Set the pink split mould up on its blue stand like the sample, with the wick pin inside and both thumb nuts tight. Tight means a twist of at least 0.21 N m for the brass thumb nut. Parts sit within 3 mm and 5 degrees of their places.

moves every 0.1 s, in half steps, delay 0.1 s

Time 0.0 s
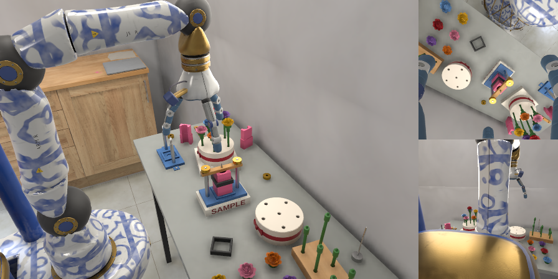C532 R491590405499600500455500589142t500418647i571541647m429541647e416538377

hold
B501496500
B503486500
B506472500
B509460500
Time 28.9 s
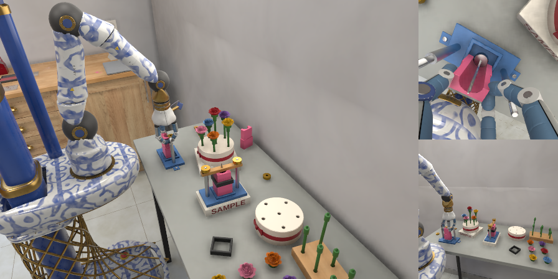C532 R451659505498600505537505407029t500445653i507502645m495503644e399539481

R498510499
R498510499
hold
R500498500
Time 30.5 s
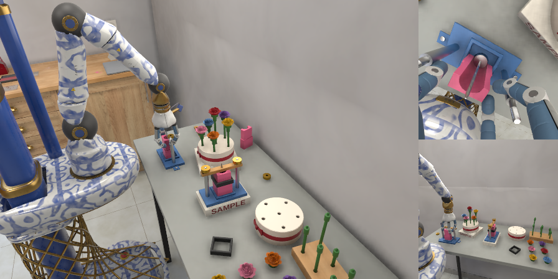C532 R450661504498600505537505407049t500433646i513508646m487507647e399539481

Rt500497497
Rt500497501
Rt500508505
Rt500510505
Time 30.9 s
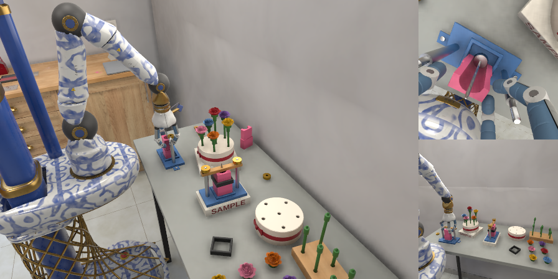C532 R450660504498600505537505407049t500433645i513508646m487507647e399539481

Rt500510505
Rt500501501
R501496498t500497498
R502482497t500497497
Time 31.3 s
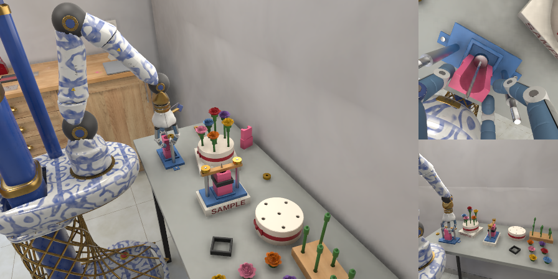C532 R450660505498600505537505407043t500442649i513508646m487507647e399539481

R501464494
R500444496
R503432502500502500500
R512430512500504500500
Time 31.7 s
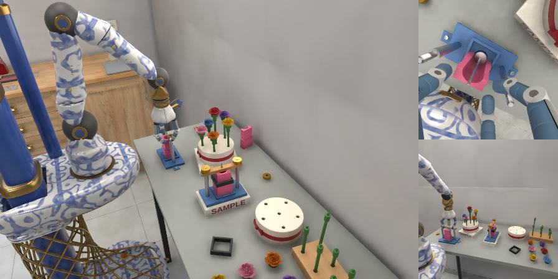C532 R451653504498600505537505407044t500440647i513508646m487507647e394538479

R527438525499508502500
R548448545497514501500
R566454560497518501500
R578460569498522499500
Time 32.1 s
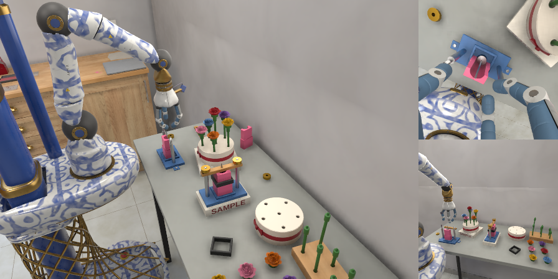C532 R456640509498600504531504405045t500440647i513508646m487507647e392538479

R584468571500526500500
R590476567500532500500
R599484561498536499500
R605494551498540499500
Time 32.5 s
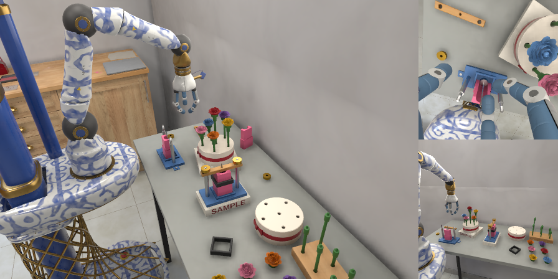C532 R476632525498600503510503401045t500440647i513508646m487507647e412543488

R609502537498546499500
R613512518499556497500
R613522502499562497500
R610534484499566497500
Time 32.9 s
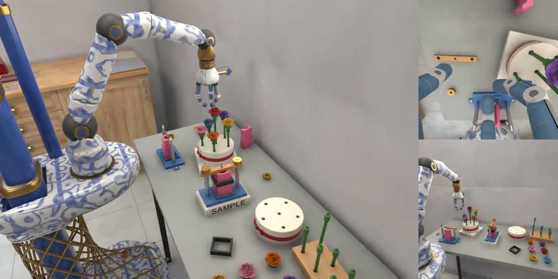C532 R496633532498600501479501402045t500440647i513508646m487507647e426551495

R603544471499568497500
R592554462499568497500
R578558463499560497500
R555562470499542497500
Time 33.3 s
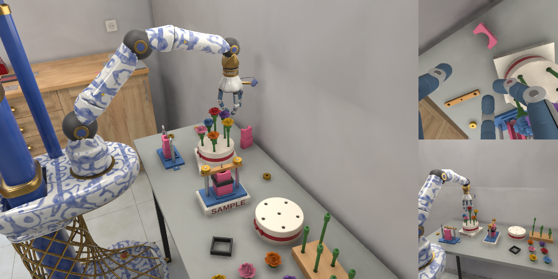C532 R519643526499600501432500427045t500440647i513508646m487507647e445568500

R533558480499524497500
R512548491499510497500
R504532498
R500516500
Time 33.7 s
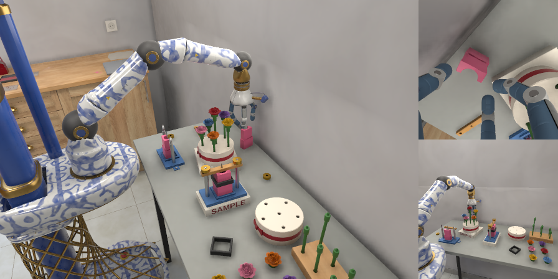C532 R525653523499600500421500438045t500440647i513508646m487507647e449573501

hold
hold
hold
Rt500492500i498499500m502499500
hold
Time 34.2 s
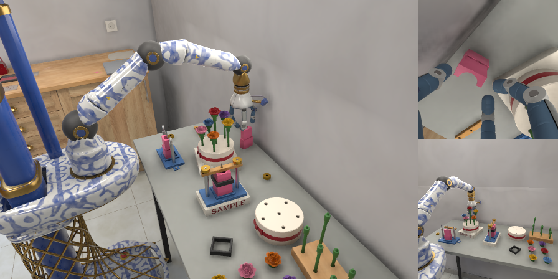C532 R525655523500600500421500438045t500440647i513508646m487507647e449573501

hold
hold
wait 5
R501506503
R500512507
